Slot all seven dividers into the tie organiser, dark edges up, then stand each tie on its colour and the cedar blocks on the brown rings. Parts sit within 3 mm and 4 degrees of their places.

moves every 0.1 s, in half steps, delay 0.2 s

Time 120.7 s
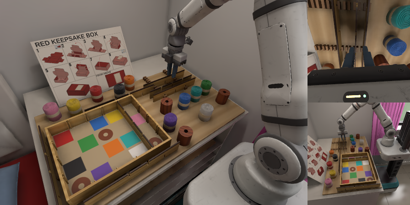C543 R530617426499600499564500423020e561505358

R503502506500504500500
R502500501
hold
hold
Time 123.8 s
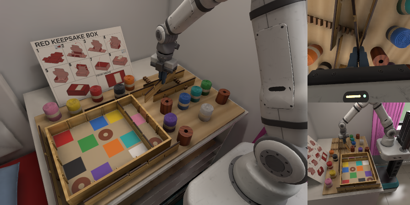C543 R513619408500600502587501451004e554501348

R427500416500466500500
R427500416500466500500
R427498416500466500500
R427498416500466500500
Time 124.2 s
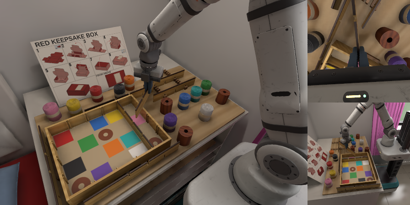C543 R497619389500600503597500475004e547500339

R427500416499466502500
R427500416499466502500
R427500416500466500500
R427500416502466501500
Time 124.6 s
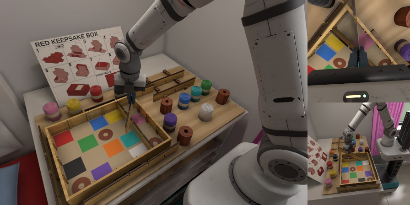C543 R480619371500600503600500501004e540500331

R427500416502466501500
R427498416499466502500
R427498416499466502500
R427500416500466500500
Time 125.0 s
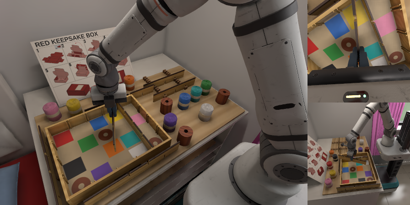C543 R464619352499600504596500526004e532502323

R428500418500466500500
R433500426499470502500
R444500436501474503500
R461500454501482503500
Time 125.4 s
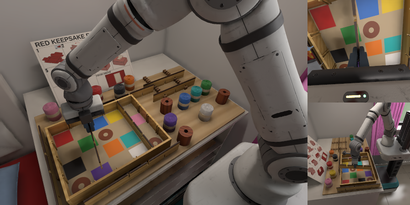C543 R449619335498600504587500549004e524507316

R477500472500488500500
R491500488
hold
R500498500
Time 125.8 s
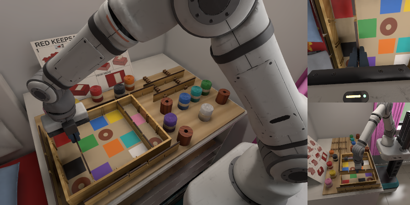C543 R443619328497600504582500558004e521509313

hold
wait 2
R500506500499500502500
R501514498
R501518498
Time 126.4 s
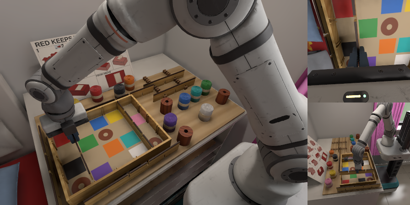C543 R442619328497600504582501558004e521509313

R500516500
R501512498
R501508498
R502504496
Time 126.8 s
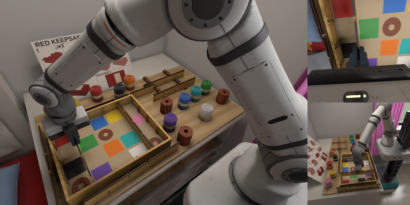C543 R443623328496600503582501558004e519510313

R502502496
R503504499498500499500
R500506500495500497500
R500508500495500497500
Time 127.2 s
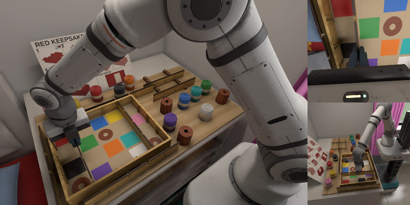C543 R443624327497600503582501558004e519510313

R499508502496500498500
R499512502
R499520502498500499500
R500530500
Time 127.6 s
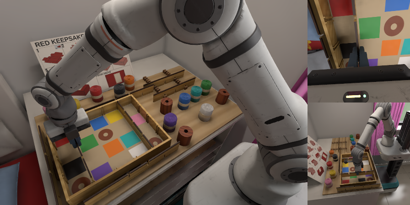C543 R443626328498600500582501558004e517512314

R500536500
R500534500
R500528500
R500518500
